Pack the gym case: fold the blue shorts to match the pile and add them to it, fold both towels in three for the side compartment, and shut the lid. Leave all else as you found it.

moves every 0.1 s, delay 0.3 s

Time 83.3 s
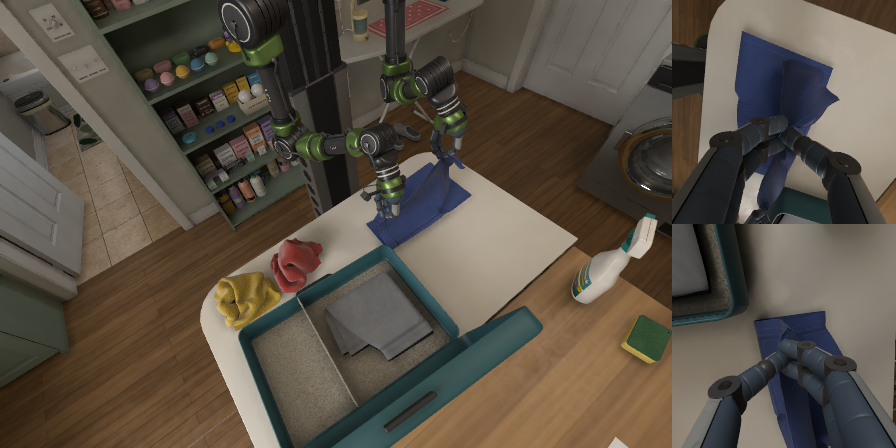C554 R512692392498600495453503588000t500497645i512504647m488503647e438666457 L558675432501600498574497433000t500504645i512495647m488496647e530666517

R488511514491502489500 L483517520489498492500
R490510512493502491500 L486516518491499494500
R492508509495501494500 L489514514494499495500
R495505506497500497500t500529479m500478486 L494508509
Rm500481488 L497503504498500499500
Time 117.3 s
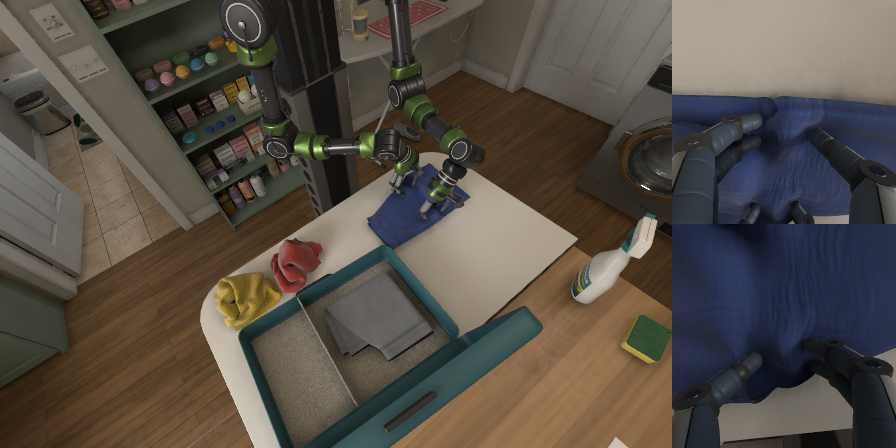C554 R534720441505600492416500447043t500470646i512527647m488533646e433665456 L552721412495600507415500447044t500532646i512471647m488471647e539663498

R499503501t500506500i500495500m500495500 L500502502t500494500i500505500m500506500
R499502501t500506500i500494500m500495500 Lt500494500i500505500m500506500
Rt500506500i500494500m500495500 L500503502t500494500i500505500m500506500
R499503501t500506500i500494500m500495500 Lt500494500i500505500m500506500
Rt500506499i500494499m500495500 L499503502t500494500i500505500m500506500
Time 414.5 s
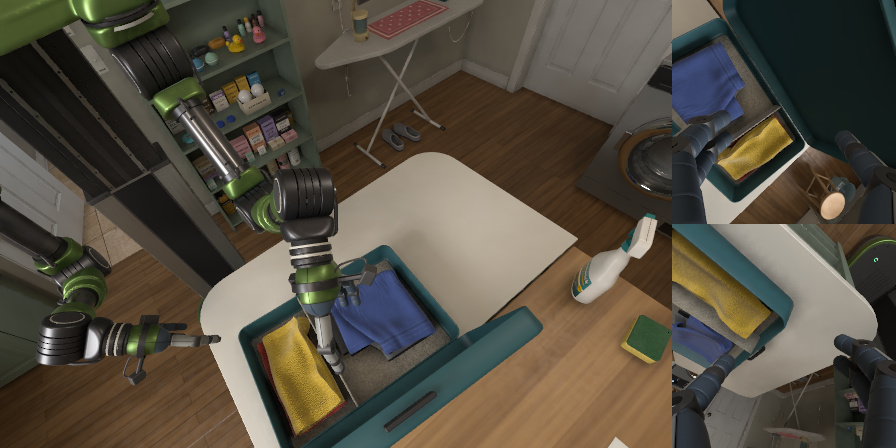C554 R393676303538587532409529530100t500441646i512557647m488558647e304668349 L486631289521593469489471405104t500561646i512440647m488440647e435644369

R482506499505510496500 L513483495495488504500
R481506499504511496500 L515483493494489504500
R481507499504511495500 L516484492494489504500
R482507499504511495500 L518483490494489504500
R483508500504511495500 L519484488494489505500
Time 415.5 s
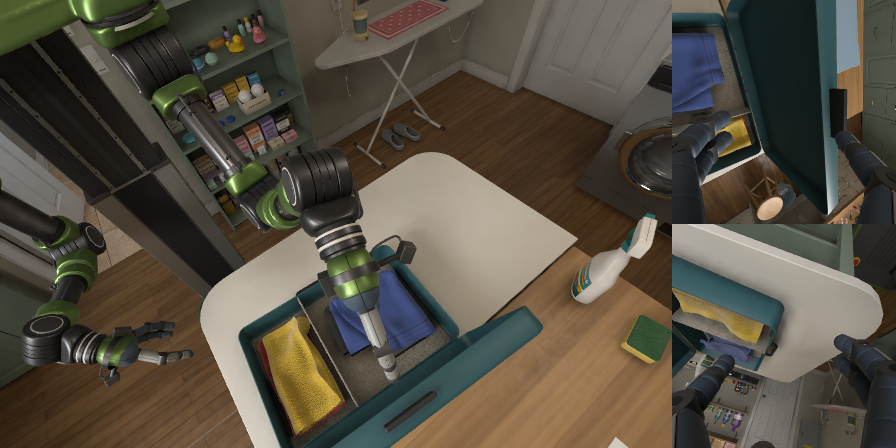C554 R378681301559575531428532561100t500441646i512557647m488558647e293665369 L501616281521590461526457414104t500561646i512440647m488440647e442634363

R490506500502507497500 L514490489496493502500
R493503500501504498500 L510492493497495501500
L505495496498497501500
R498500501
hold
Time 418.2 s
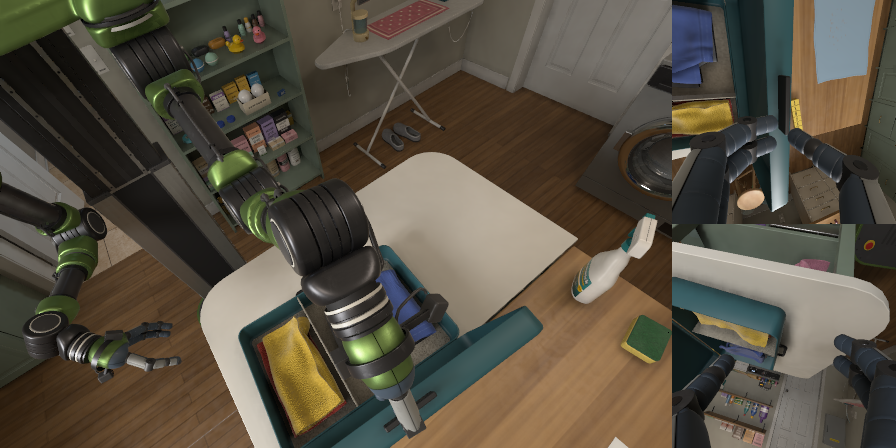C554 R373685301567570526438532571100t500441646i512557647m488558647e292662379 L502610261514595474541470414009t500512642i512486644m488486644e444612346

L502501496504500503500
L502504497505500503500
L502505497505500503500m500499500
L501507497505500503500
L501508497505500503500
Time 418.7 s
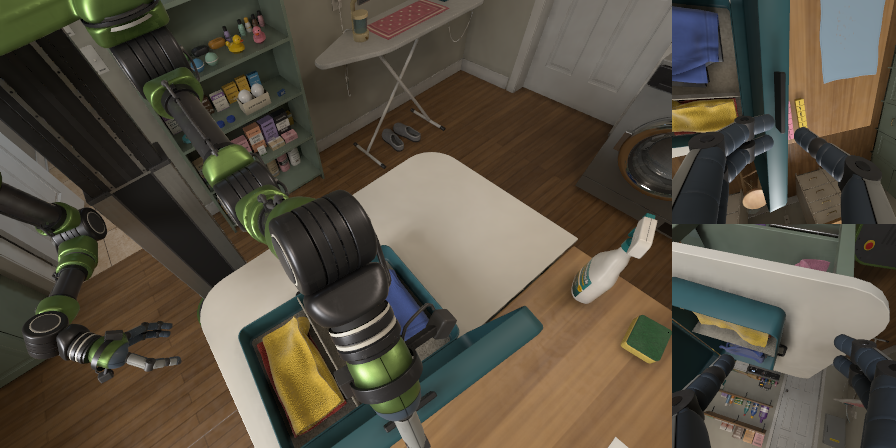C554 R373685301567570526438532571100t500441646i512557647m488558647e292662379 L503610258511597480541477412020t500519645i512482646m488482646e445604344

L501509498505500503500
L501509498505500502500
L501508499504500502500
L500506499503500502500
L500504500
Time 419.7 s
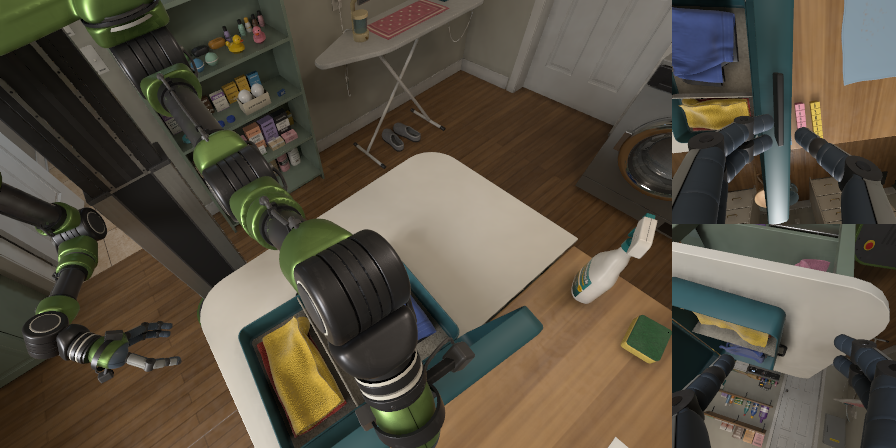C554 R373685301567570526438532571100t500441646i512557647m488558647e292662379 L504617256504600492542491410021t500519645i512481646m488482647e446595341

hold
hold
L499499502
L500499502
hold
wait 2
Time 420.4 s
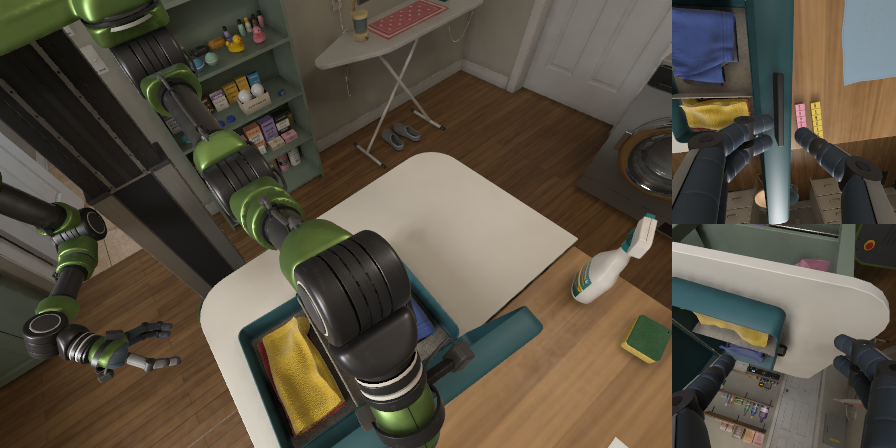C554 R373685301567570526438532571100t500441646i512557647m488558647e292662379 L504617256504600492542491410021t500519645i512481646m488482647e447595341

hold
L499499502
L499500503501500500500
L499501504
L499502504
L499503504501500500500
L499504503
L498504503501500500500
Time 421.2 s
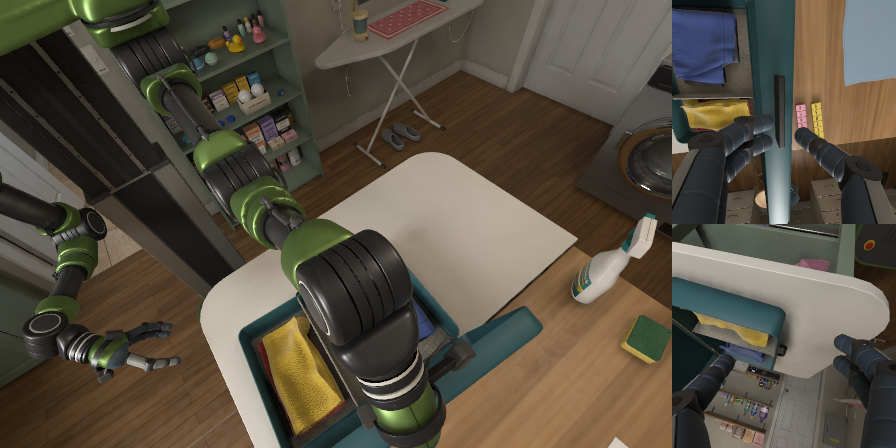C554 R373685301567570526438532571100t500441646i512557647m488558647e292662379 L504617257504600493542492410021t500519645i512481646m488482647e447595342

L498505503501500501500
L498504502
L499505502
L499504502501500500500
L499504502
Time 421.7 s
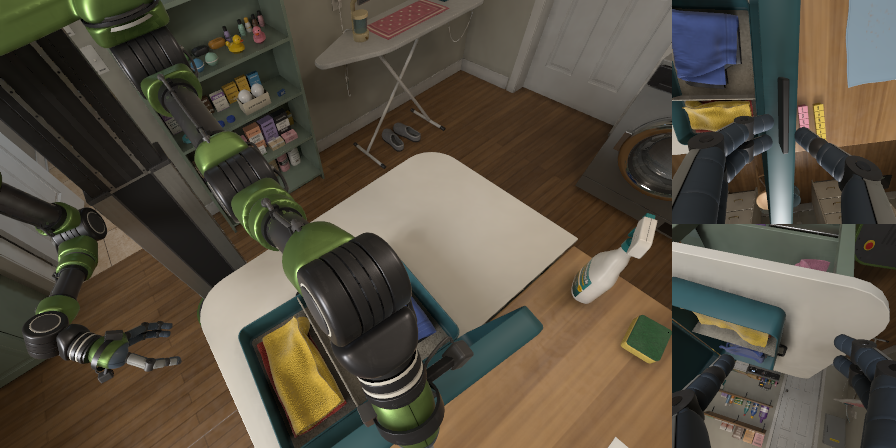C554 R373685301567570526438532571100t500441646i512557647m488558647e292662379 L504620258504600495542494410021t500519645i512481646m488482647e447596342

L498503502
L498502501
hold
L499500501
hold
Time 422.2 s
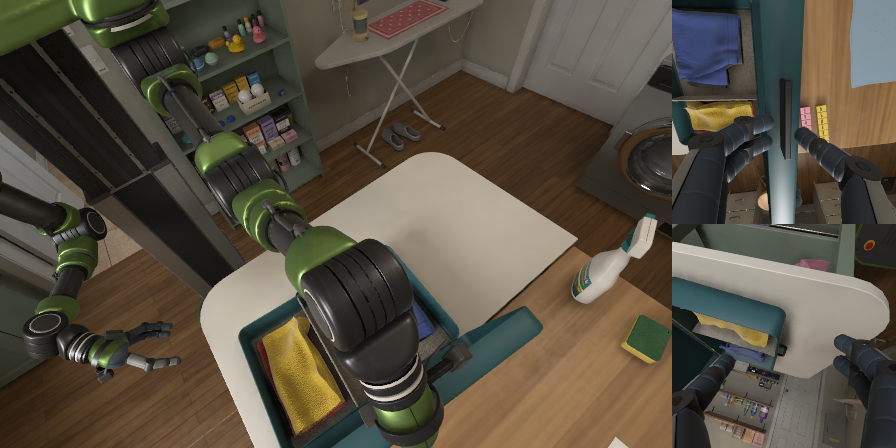C554 R373685301567570526438532571100t500441646i512557647m488558647e292662379 L504622258503600496542495410021t500519645i512481646m488482647e446597342

hold
Lt500495500i500505500m500505500
hold
Lt500495500
Lt500495500i500505500m500505500
Lt500495500i500505500m500505500
Lt500499500i500505500m500505500
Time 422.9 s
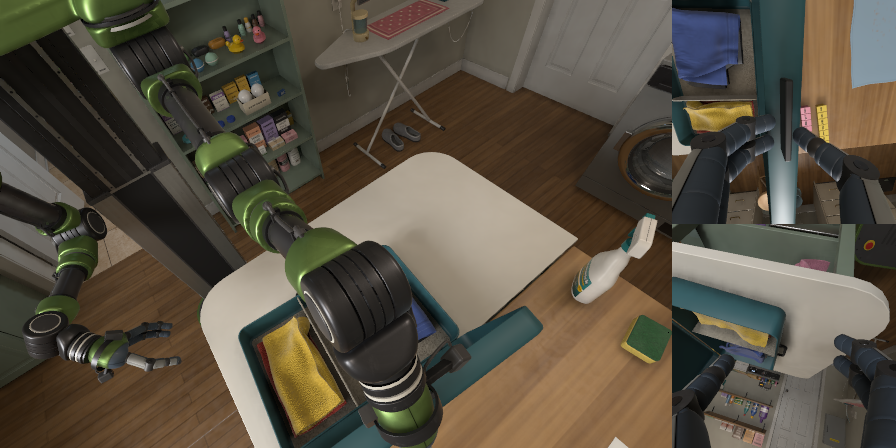C554 R373685301567570526438532571100t500441646i512557647m488558647e292662379 L504622258503600496542495410014t500516645i512485647m488485647e446597342

Lt500501500i500505500m500505500
Li500501500m500505500
Lm500505500
Lt500492497i500504498m500503498
Lt500486494i500509496m500506496
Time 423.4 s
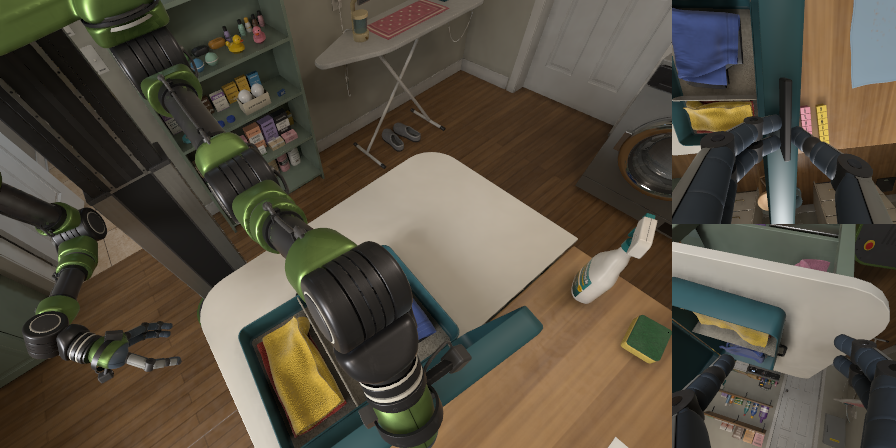C554 R373685301567570526438532571100t500441646i512557647m488558647e292662379 L504622258503600496542495410007t500514646i512490647m488491647e446597342

Lt500482491i500513494m500510494
Lt500484493i500512495
hold
hold
hold
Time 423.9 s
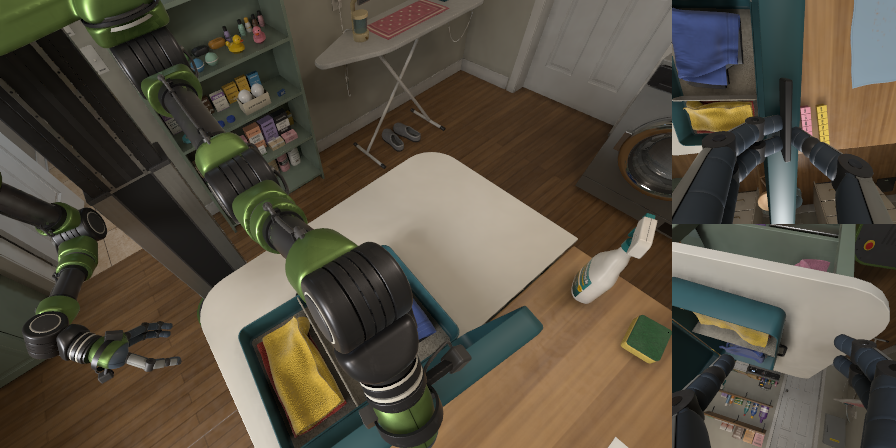C554 R373685301567570526438532571100t500441646i512557647m488558647e292662379 L504622258503600496543495410003t500512645i512491646m488493646e446597342

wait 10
L499497502
hold
hold
L497497504499500500500
L496496507498500500500
L493495511497500499500
L491495514496500498500
L490494517495500497500
L488494519495500497500
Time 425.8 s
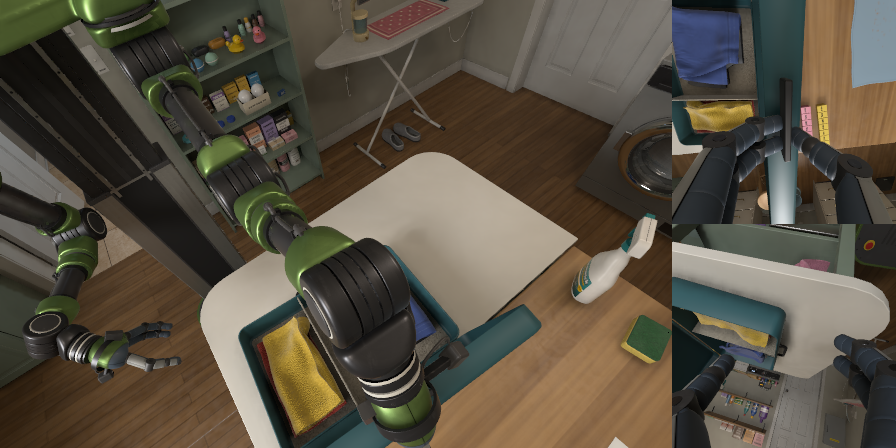C554 R373685301567570526438532571100t500441646i512557647m488558647e292662379 L503622259503600494543493410003t500512645i512491646m488493646e446600343

L487495520495500497500
L487495521495500497500
L487496521495501497500
L488496520495501497500i500513494
L488497520495500497500
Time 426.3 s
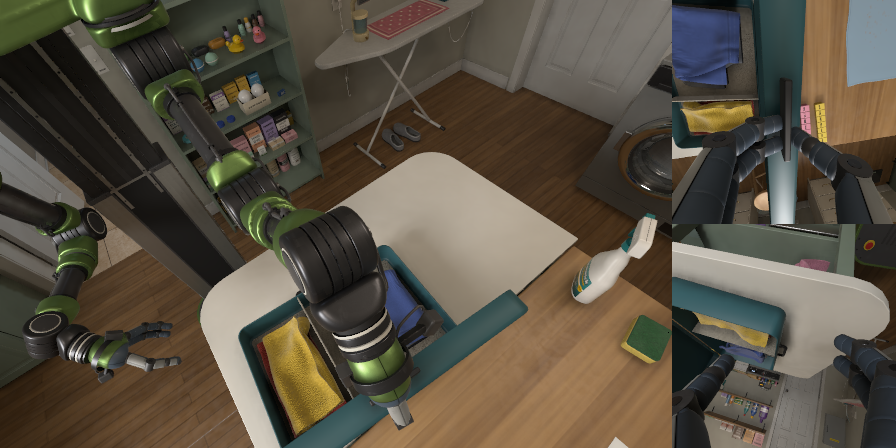C554 R373685301567570526438532571100t500441646i512557647m488558647e292662379 L499620267508599487542485411003t500512645i512491646m488493646e443615348

L488497520495500497500
L487496521495500497500
L487497521495500497500
L487498521495500497500
L487498521495500497500
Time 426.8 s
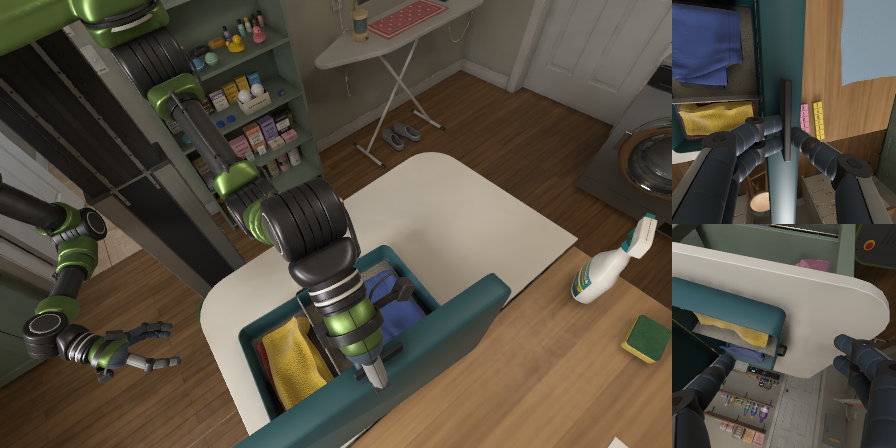C554 R373685301567570526438532571100t500441646i512557647m488558647e292662379 L494620276513597478541475412003t500512645i512491646m488493646e440627354

L487499521495500497500
L488499521495500497500
L488500521494500497500
L488500521494500497500
L488501521495500497500
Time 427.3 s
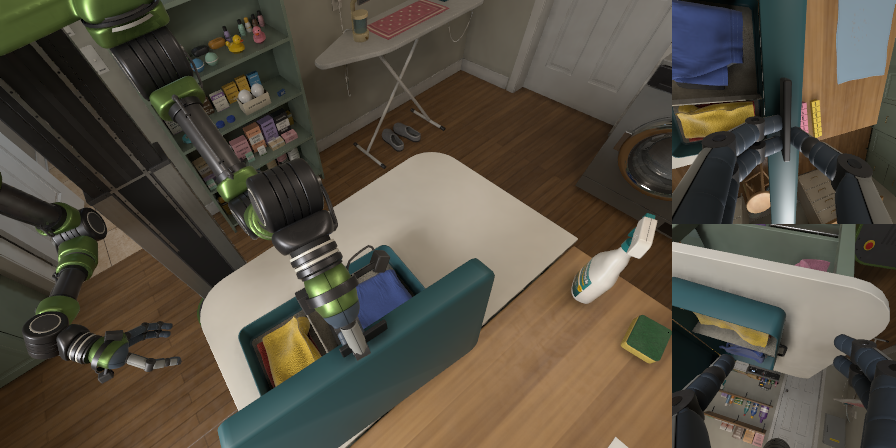C554 R373685301567570526438532571100t500441646i512557647m488558647e292662379 L489621284517594471540466415002t500512645i512491646m488493646e436637360

L488501521495501497500
L488502521495501497500
L488502521494500497500
L488503520495500497500
L488504520495500496500
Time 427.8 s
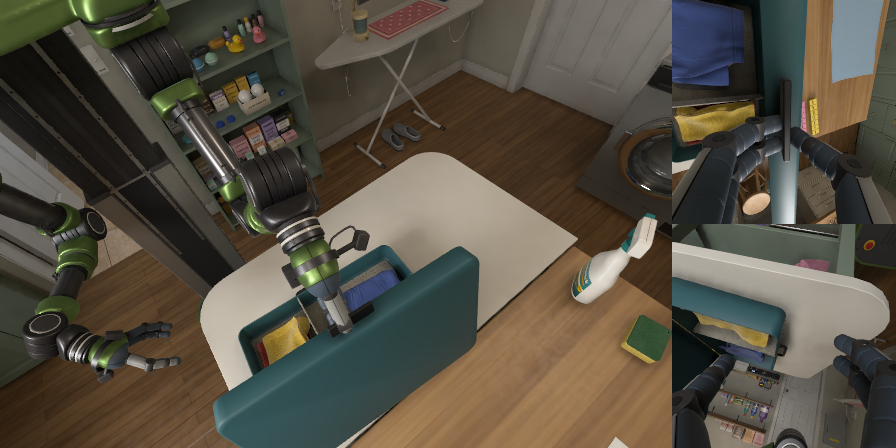C554 R373685301567570526438532571100t500441646i512557647m488558647e292662379 L484622291521591463538458417002t500512645i512491646m488493646e431646368

L488504520495500496500
L488505521494500497500
L488505520494500497500
L488506520495500497500
L489506520495500496500
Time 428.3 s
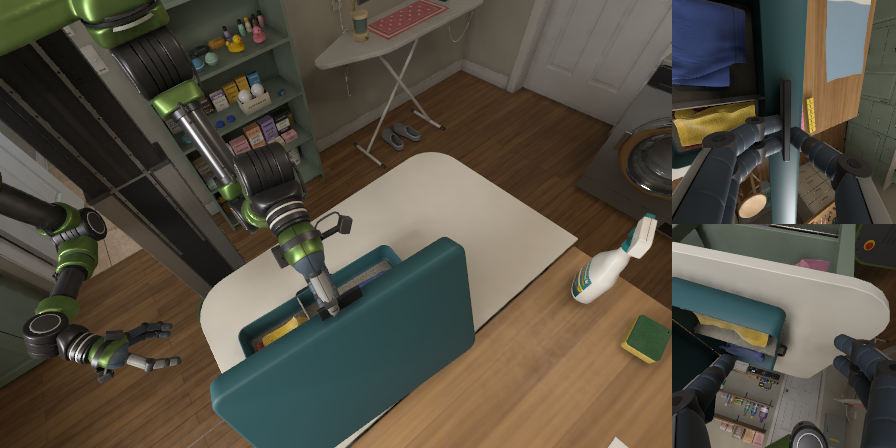C554 R373685301567570526438532571100t500441646i512557647m488558647e292662379 L480625299525586456536450421002t500511645i512491646m488493646e425654378

L489507520495500497500
L489507520495500497500
L489508519496499497500
L490507518497499497500
L491506516497499498500
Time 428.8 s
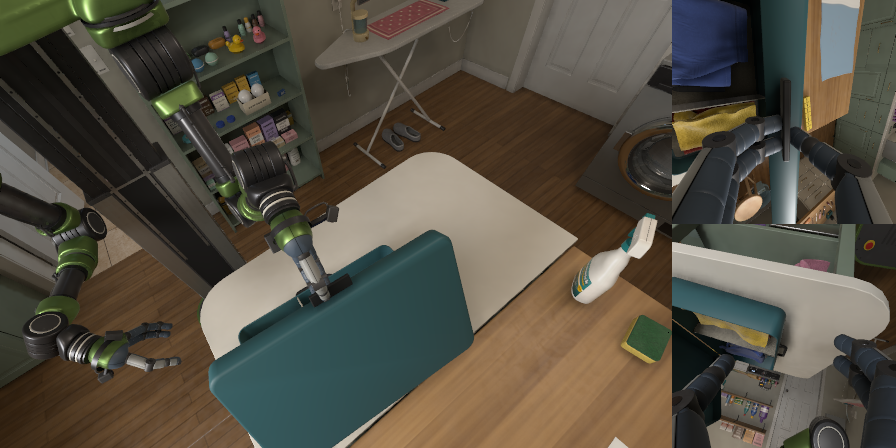C554 R373685301567570526438532571100t500441646i512557647m488558647e292662378 L475629307529581449533441426002t500511645i512491646m488493646e417661388

L493505513
L495503510498500499500
L497501507499500499500
hold
L499498503t500486494i500514493m500510496
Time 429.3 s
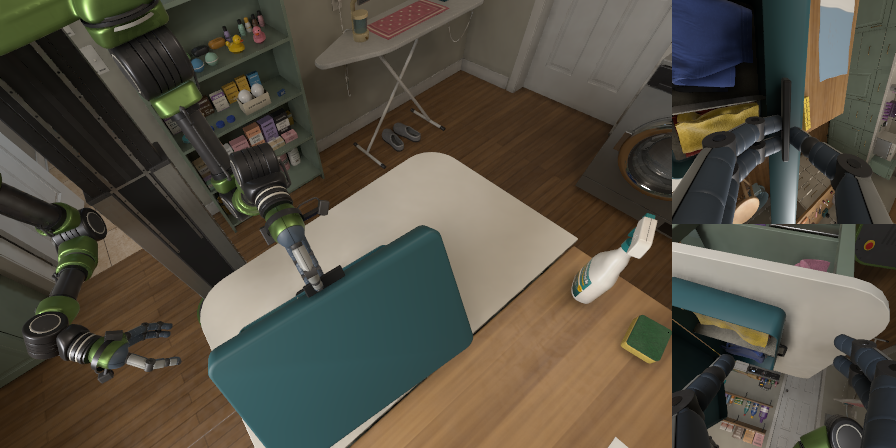C554 R373685301567570526438532571100t500441646i512557647m488558647e292662378 L472632312531578446533438429002t500511645i512491646m488493646e410664396

hold
hold
L498500504500500499500
L497502506499500499500
L495505509499499498500
L494508511498499498500
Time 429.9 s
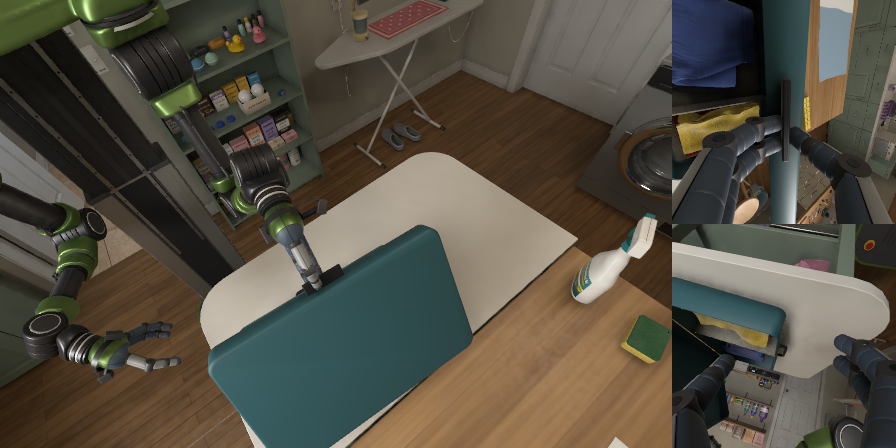C554 R373685301567570526438532571100t500441646i512557647m488558647e292662378 L472633313532578446532437429002t500511645i512491646m488493646e409665397

L492511513497499497500
L491513515497499497500
L491514515497499497500
L491514515497498497500
L491515515
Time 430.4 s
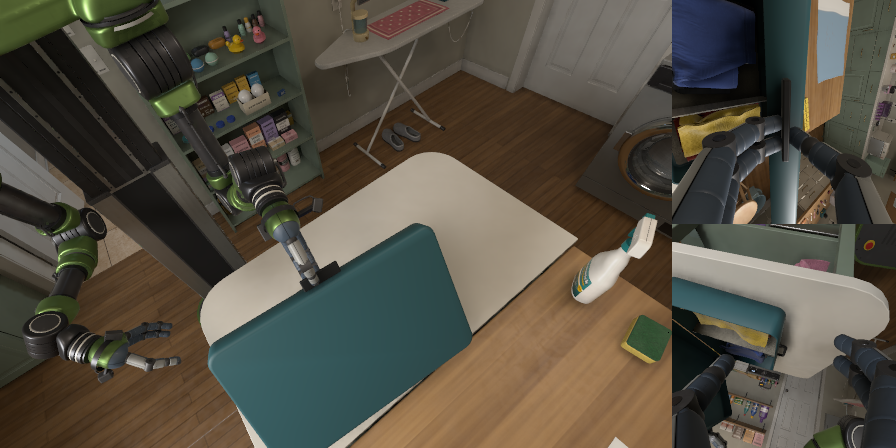C554 R373685301567570526438532571100t500441646i512557647m488558647e292662378 L469637318536574443531433432002t500511645i512491646m488493646e402667405

L491515515498498498500
L492515515
L492515514499498499500
L493514512
L494513511500498499500
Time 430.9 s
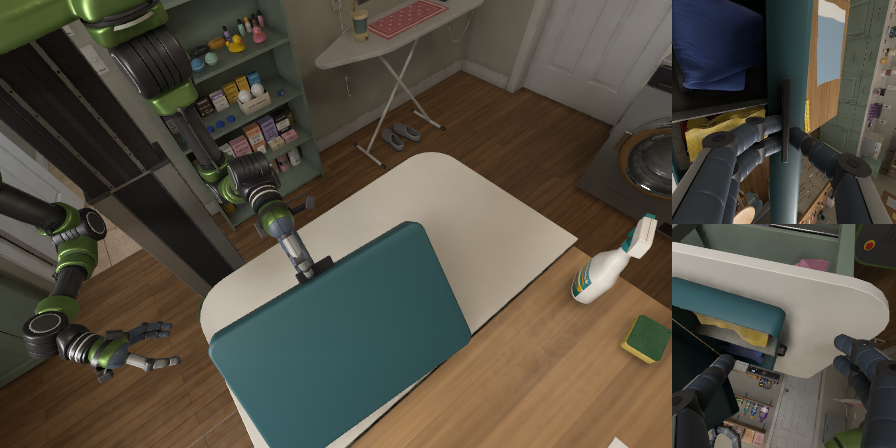C554 R373685301567570526438533571100t500441646i512557647m488558647e292663378 L465642323539571442530430435002t500511645i512491646m488493646e392668416

L496510508
L497508506501499500500
hold
hold
Lt500488495i500515493m500511495
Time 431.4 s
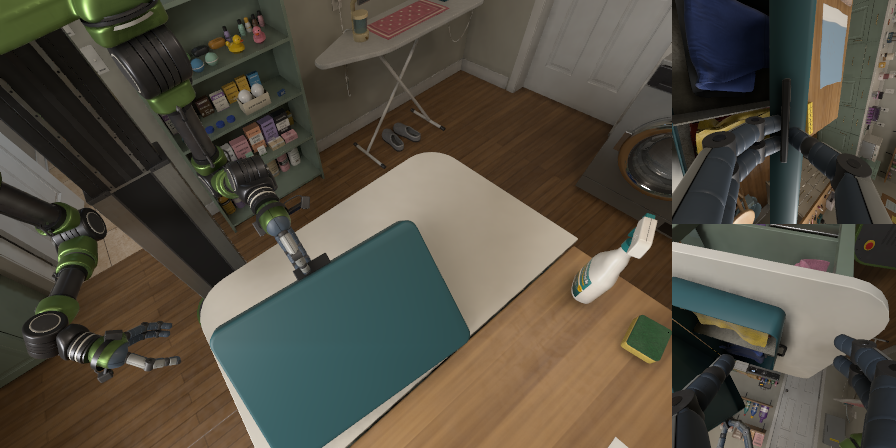C554 R373685301567570526438533571100t500441646i512557647m488558647e292663378 L463647328541571442531430436002t500511645i512491646m488493646e385668423

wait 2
Lt500508500i500501500m500501500
Lt500514503i500500499m500501500
Lt500517504i500501500m500501500
Lt500517504
Lt500517503
L500501499t500517502i500499500m500499500
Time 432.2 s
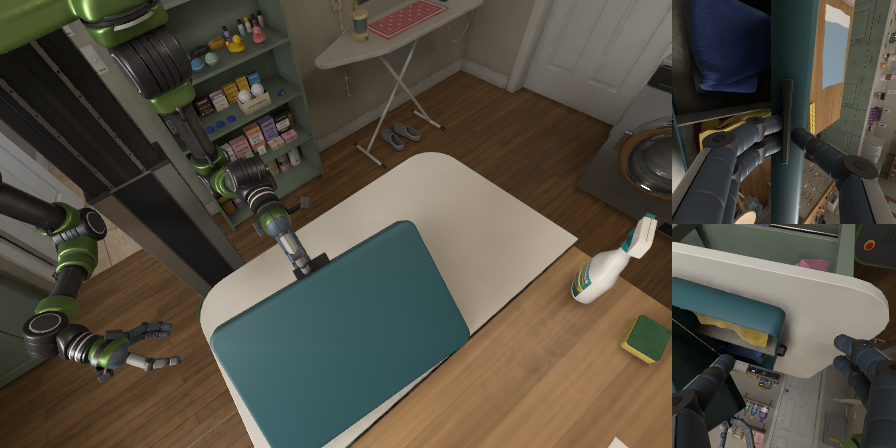C554 R373685301567570526438533571100t500441646i512557647m488558647e292663378 L463648328541571443531430435011t500520646i512491646m488493646e385668423

L500502499t500517501i500499500m500499500
Lt500518501
Lt500518500
Lt500516499
Lt500511498
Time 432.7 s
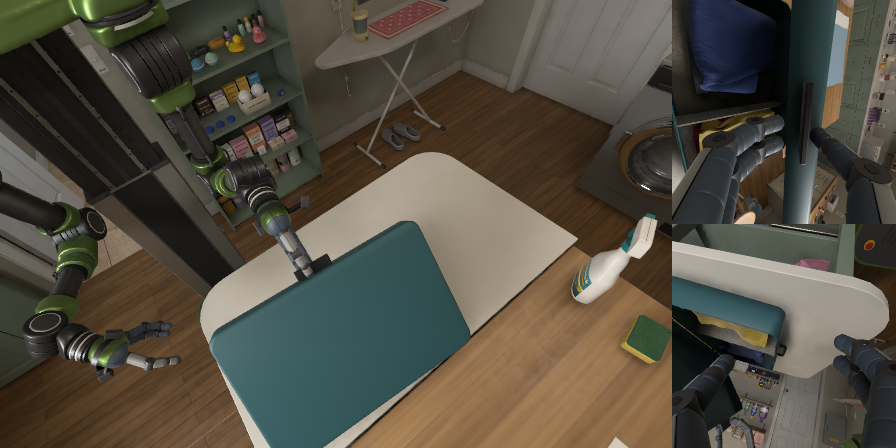C554 R373685301567570526438533571100t500441646i512557647m488558647e292663378 L463648329541571443531430436031t500539649i512491646m488493646e384668424

Lt500506497
Lt500504497
Lt500504496
Lt500503498
hold
